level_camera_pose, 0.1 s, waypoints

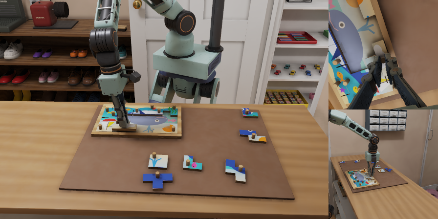R -140 555 810, 12 99 -1, -12 0 -99, 10. Base. Camera 618, 0 54 84, 100 0 0
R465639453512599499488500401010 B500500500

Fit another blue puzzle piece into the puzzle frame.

R465642452512599499488500401000
